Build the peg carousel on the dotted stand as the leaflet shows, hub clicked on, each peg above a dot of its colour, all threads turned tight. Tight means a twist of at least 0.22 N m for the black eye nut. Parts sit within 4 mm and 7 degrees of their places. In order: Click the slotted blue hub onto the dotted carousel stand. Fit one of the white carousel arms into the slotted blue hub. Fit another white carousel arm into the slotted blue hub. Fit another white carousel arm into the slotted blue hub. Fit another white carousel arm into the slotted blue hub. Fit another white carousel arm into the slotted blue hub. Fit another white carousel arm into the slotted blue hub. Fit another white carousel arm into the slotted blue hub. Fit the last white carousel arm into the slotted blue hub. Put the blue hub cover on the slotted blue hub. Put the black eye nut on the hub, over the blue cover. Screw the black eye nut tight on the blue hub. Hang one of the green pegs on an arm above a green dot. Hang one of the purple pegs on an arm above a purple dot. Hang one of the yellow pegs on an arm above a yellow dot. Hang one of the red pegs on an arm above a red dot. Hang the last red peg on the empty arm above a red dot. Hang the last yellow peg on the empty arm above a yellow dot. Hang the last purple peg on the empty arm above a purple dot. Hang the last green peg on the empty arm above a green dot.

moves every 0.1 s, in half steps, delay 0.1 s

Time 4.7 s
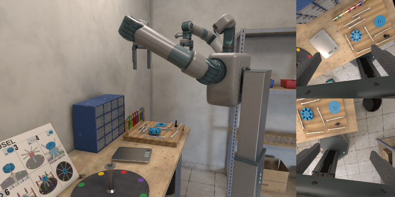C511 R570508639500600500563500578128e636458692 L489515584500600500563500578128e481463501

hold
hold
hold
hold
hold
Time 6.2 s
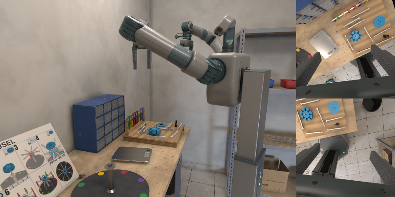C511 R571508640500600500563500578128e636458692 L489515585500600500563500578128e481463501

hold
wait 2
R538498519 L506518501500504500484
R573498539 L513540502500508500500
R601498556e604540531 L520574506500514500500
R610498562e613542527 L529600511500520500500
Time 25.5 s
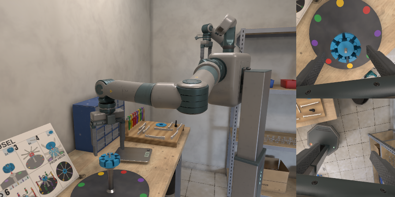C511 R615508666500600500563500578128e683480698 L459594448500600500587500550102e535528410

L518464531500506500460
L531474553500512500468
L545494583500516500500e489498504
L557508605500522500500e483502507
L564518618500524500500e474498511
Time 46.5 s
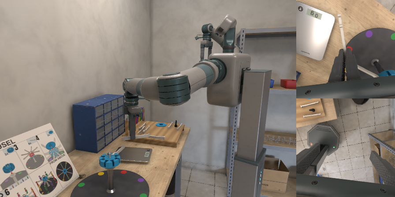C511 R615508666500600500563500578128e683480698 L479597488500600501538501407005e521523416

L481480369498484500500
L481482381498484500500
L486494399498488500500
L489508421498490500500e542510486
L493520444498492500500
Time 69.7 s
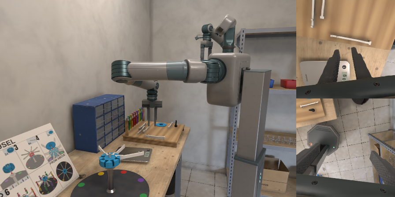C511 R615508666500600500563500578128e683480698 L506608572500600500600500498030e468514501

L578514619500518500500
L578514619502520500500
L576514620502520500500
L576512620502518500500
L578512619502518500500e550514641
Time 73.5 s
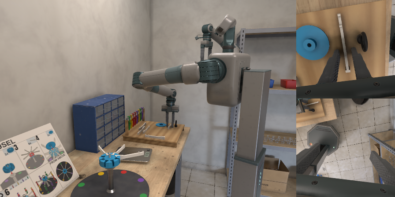C511 R615508666500600500563500578128e683480698 L541630627500600500595500470025e487532569

hold
L501488496
L501468496
L496448489500498500500
L488436480500496500500
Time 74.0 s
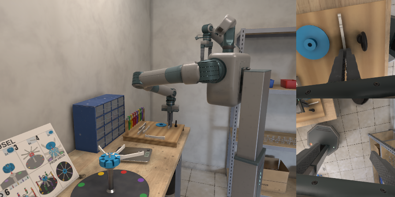C511 R615508666500600500563500578128e683480698 L541628627500600500595500470005e487531569

L475440458500490500500
L460452432500482500500e457464435
L445466407500476498500e448472408
L434474391500470498500e444474389
L428478382500468498500
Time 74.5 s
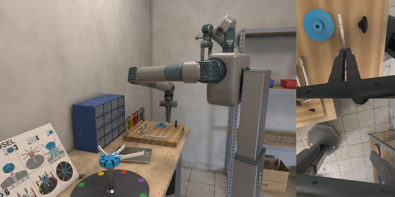C511 R616508666500600499563500578128e683480698 L535618618500600501598501478005e480523558

L428480380498468500500
L428480380498468500500
L428480380498468500500
L428480380498468500500e473482350
L427480378498468500500e483476350
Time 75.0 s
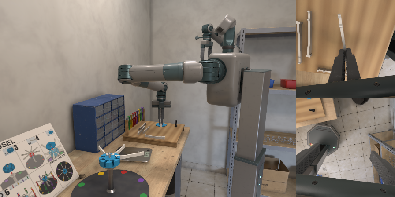C511 R615508666500600500563500578128e683480698 L520613593500600500600500501005e469519530

L427480378498468500500
L428480380500468500500
L428480380500468500500
L428478380500468500500
L430478379498468500500
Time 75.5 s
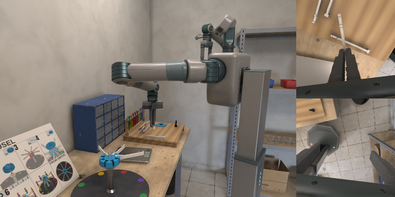C511 R615508666500600500563500578128e683480698 L504609569500600501597500524005e468515496

Re498500500 L433480377498468500500e544486347
L433480377498468500500
L435480376498468500500
L435480376498466500500
L435480376498468502500
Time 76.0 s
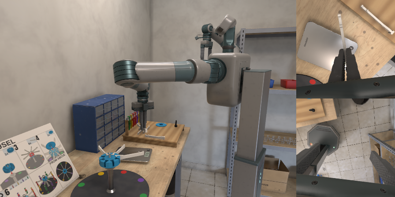C511 R615508666500600500563500578128e683480698 L490605543501600500589499546005e478513462

L435480376498468502500
L437480378500468502500
L437480378500468500500
L437480376498468500500
L437478376498468500500
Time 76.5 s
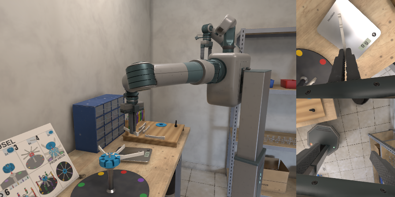C511 R615508666500600500563500578128e683480698 L476601518500600501576499565005e495515437

L435480376498466500500
L437480378498466500500e567516448
L437480376498468502500
L437480378498468502500
L437480376498468500500
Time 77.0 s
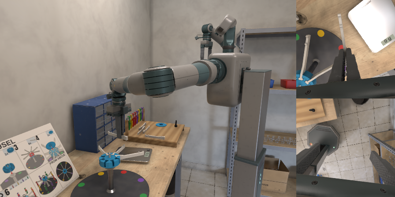C511 R615508666500600500563500578128e683480698 L462597492501600500558499581005e510518423

L437480378498468500500
L438480380498468500500e526512485
L441482387498470502500e520512488
L447486396498472502500
L455498413498478502500
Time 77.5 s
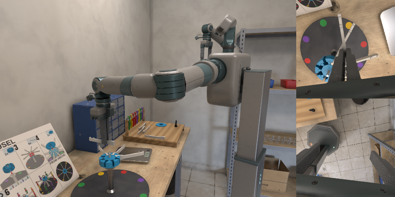C511 R615508666500600500563500578128e683480698 L449594467501600501538499593005e518521418

L465514434498482502500
L477524456498488500500
L487528474
L495522487
hold
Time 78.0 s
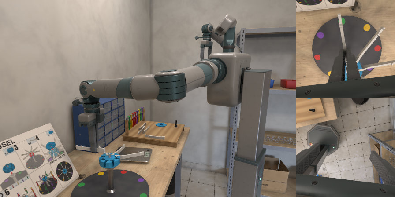C511 R615508666500600500563500578128e683480698 L441597453501600500526500596005e518520418

hold
L504498499500500502500
hold
hold
L502498502
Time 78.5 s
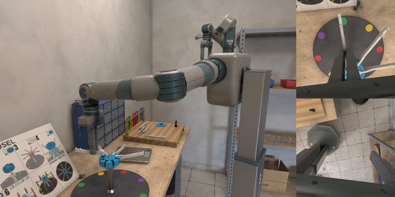C511 R615508666500600500563500578128e683480698 L441599453500600500526500597005e518520418

L503500504
L503504506
L505506505
L505510503
L504510501
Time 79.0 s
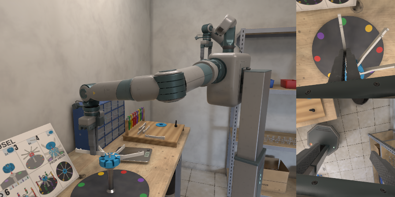C511 R615508666500600500563500578128e683480698 L441600453500600500526500597005e518520418

L504512499
L502512500
L502512502
L502512502
L502512502
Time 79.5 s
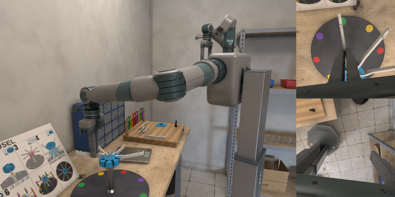C511 R615508666500600500563500578128e683480698 L441602453500600500526500597005e517520418

L502512500
L502510500
L502506500
hold
hold
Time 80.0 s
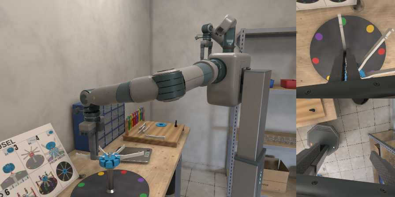C511 R615508666500600500563500578128e683480698 L441605453500600500526500597005e517520418

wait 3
L502498502500500500525
hold
hold
L504498499
L504488501
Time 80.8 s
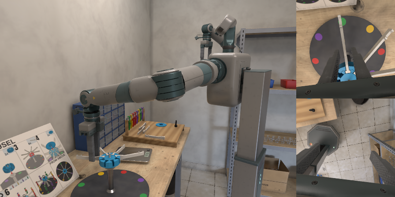C511 R615508666500600500563500578128e683480698 L441605454500600500526500597030e517520419

L505468505
L508454519500504500500
L514450540500510500500
L522460569500520500500
L529472598500528500500e478496514
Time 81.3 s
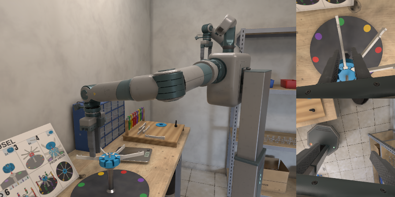C511 R615508666500600500563500578128e683480698 L442600456500600500528500596030e517520418

L534484622500532500500e466496523
L538490633500534500500
L539494637500536500500
L541496637502538500500
L541496639502538500500
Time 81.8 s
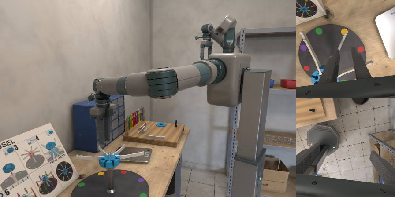C511 R615508666500600500563500578128e683480698 L448596480500600499548501588030e510518423

L541494639502538500500
L541496639502536498500
L539496637502536498500e425478578
L539496637502536500500e425476588
L541496637500536500500e425474594
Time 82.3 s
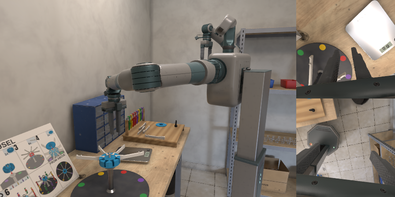C511 R615508666500600500563500578128e683480698 L455596506500600500568500573030e496515435

L541494637500536500500e426478600
L541494637500538500500e428478610
L539494637502538500500e433480615
L539496637502538500500e438480620
L539496637502536500500e443482627
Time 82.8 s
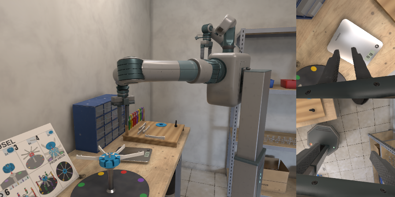C511 R615508666500600500563500578128e683480698 L463595535500600499585501553030e481510457

L539496637502536500500
L541494637502536500500
L541494637502536500500
L541496637500538500500
L539496637500538500500e479490643
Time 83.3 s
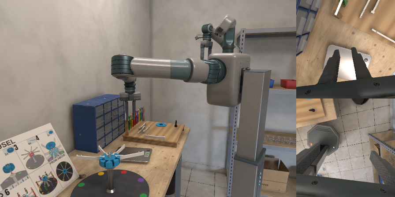C511 R615508666500600500563500578128e683480698 L470595563500600500596500528030e471507484

L539496637502538500500
L539494637502536500500
L539494637502536500500
L539496635502536502500e509504643
L539496635502536502500e517504639
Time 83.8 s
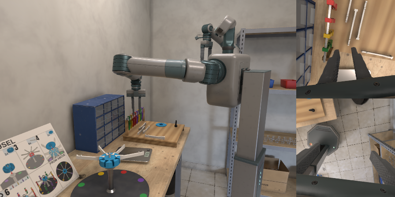C511 R615508666500600500563500578128e683480698 L479594595500600499600500499030e468506514

L539496635502536502500e525504638
L537500627502534500500e532508632
L533504616502532500500
L526522591502526500500
L519544564502518502500
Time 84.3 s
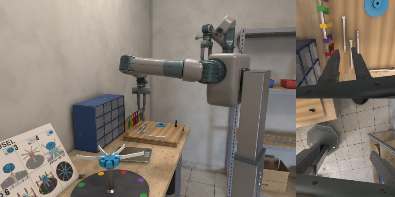C511 R616508666500600500563500578128e683480698 L486594623500600499597499474030e473507542

L511572535502510502500
L505594513
L500598502
L502584498e507550513
L502556500
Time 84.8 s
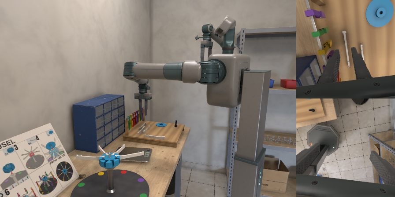C511 R615508666500600500563500578128e683480698 L489609632500600499594500466030e476517551

L500528498
hold
hold
hold
hold
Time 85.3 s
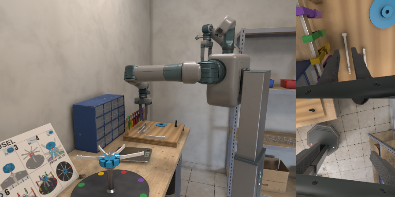C511 R616508666500600500563500578128e683480698 L489616632500600500594500466030e477521552

L501522494500502500500
L502544491
L502562491
L501562496
L501552496
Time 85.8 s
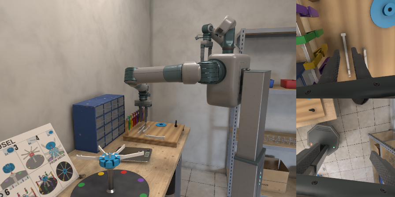C511 R616508666500600500563500578128e683480698 L489622632500600500594500465030e477525552

L502536498
hold
L500506498
hold
hold
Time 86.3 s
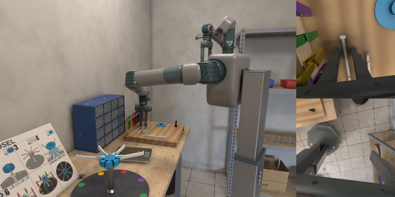C511 R615508666500600500563500578128e683480698 L489630632500600500594500465030e478530553

hold
L501498496500500500470
hold
hold
hold
L500486498
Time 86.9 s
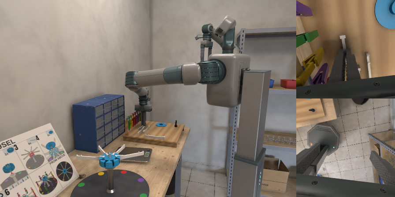C511 R615508666500600500563500578128e683480698 L489630631500600500594500465005e478530553

L500466498e499480504
L500434498e493460497
L502400498e491438494
L501380496e491428487
Re500492500 L501368494e491424485
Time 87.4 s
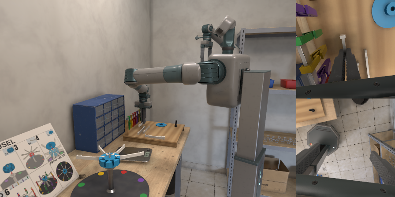C511 R615508666500600500563500578128e683481698 L489621632500600500594501465005e477524552

L499382482500498498500e492430481
L499410464500496498500e487448466
L494440436500492500500
L489462402500488500500
L488482374500484500500
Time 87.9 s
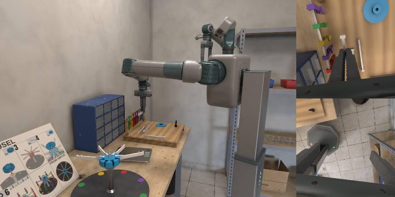C511 R616508667500600500563500578128e683480698 L489599627500600500594500467005e474510545

L485488358500484498500
L486492354498482498500e477490372
L485492352498482498500e484490367
L486492354498482498500e491488361
L487494352498482498500
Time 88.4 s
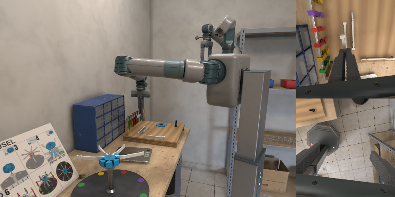C511 R615508666500600500563500578128e683480698 L485597600500600501598501478005e468507519

L487494352498482498500
L485494352498482500500
L485492352498482500500
L485492352500480500500e534506353
L486492354500480500500e544508351
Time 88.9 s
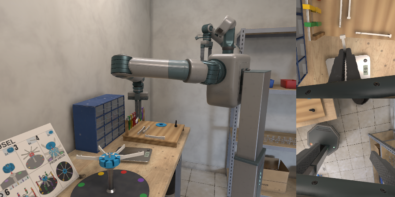C511 R615508666500600500563500578128e683480698 L482595569500600500600500491005e470507487

L486492354500482500500e555510353
L488494354498482498500
L488494354498482498500
L488492354498482498500
L488492354498482500500
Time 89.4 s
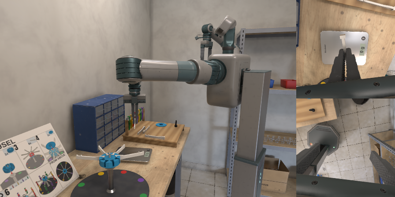C511 R615508666500600500563500578128e683480698 L479594539500600501600500505005e482510455

L486492354498482500500
L486492356498482500500
L486492356498482500500
L488494356498480500500
L486492354498480500500e612540417
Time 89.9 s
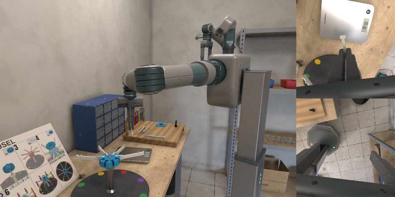C511 R615508666500600500563500578128e683480698 L476593509500600500598500518005e503517429

L488492354498482500500
L486492354498482500500
L488494356498482500500
L486494354498480500500e594530457
L488492354498482500500e587526465
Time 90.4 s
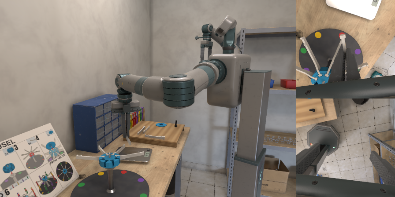C511 R615508666500600500563500578128e683480698 L472591479500600501595499531005e527525413

L486492356498482500500e574524473
L489492358498482500500e569516476
L488496364498482502500e556510483
L490502376498484502500e546508487
L490514398498486500500e531506492
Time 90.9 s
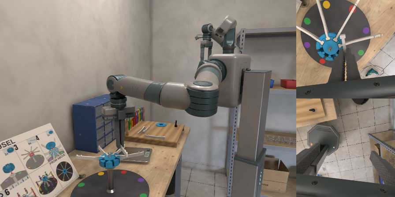C511 R615508666500600500563500578128e683480698 L469590449501600501590499543005e543530407

L493530424498490500500e520510496
L495538452e512506498
L499538474e508506498
L500528488
hold
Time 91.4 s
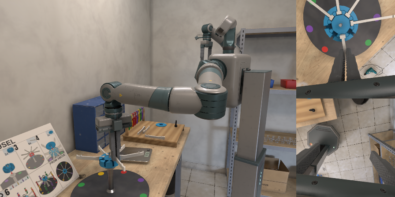C511 R615508666500600500563500578128e683480698 L467596433501600500587499549005e547531406

hold
hold
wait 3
L504498501
L505498503
hold
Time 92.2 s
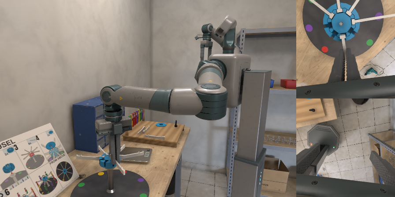C511 R615508666500600500563500578128e683480698 L467599433500600500587500549005e548531406

L505496503
hold
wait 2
L502498500
L502502498
L502506498500498500500
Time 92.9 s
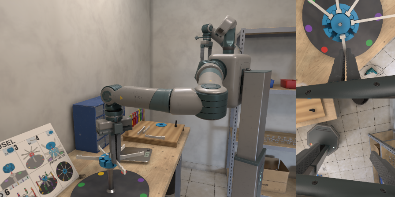C511 R615508666500600500563500578128e683480698 L468598433500600500587500549005e548531406

L502508498
L502510498
L504512499
L504512499
L502512500
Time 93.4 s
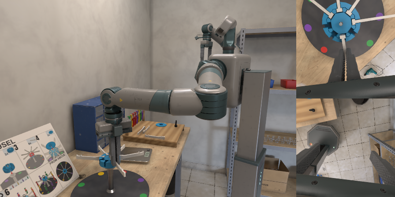C511 R615508666500600500563500578128e683480698 L467601433501600500587500550005e548531406

L502512500
L502512500
L502512500
L502512500
L502512500
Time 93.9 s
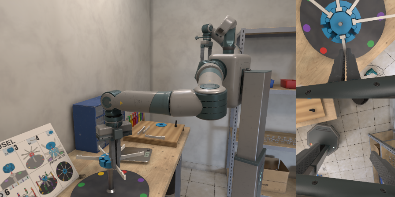C511 R615508666500600500563500578128e683480698 L467603433500600500587500550005e548531406

L502508500
hold
hold
hold
L502498500500500500517
hold
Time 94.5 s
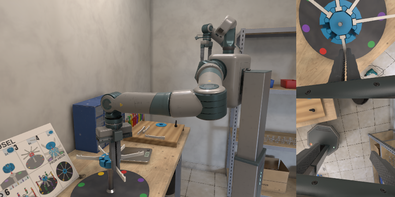C511 R615508666500600500563500578128e683480698 L467605433500600500587500550005e548532406

hold
hold
L504496501
L505482503e504502499
L506462509e502500500
L505444527500504502500e498498500
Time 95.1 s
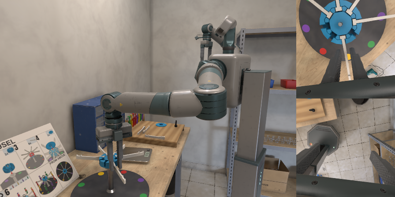C511 R615508666500600500563500578128e683480698 L467605433501600500587499550022e548532406

L508436549500508502500e488492502
L512442581500512500500e476488505
L515454607500514500500e461488510
L516474625500518500500e450486514
L518492633500518498500e440488518
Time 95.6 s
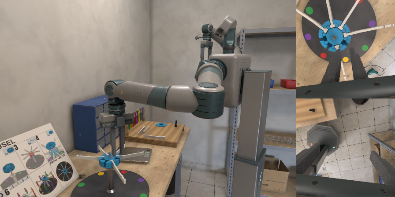C511 R615508666500600500563500578128e683480698 L469594445499600500589500545022e545530407

L518506635500518498500e429488524
L518514635502518500500
L521518637502520500500
L521518637502520500500
L520518637502520500500
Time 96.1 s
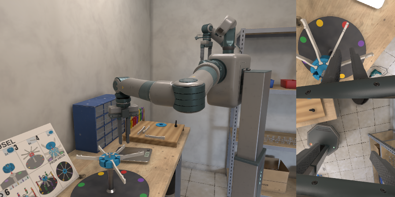C511 R615508666500600500563500578128e683480698 L471594470500600499594501534022e531527412

L519518637502518500500
L519518637502518500500
L519518637502518500500
L521518637502520500500
L521518637502520500500
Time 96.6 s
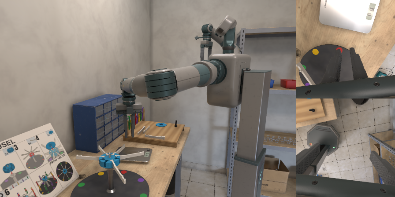C511 R615508666500600500563500578128e683480698 L475599501500600499598501520022e508519424

Re498500500 L519518637502518500500e392466615
L519518637502518500500e396466624
L518516635502518500500e404466633
L518516635502520500500
L518518635502520500500
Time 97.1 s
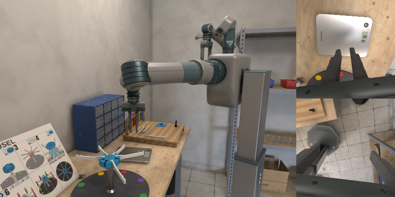C511 R615508666500600500563500578128e683480698 L478603530500600499600500506022e486512449

L520518635502520500500
L518518635502518500500
L519518637502518500500e452498650
L519518637502518502500e462500650
L518518635502518502500e471502652
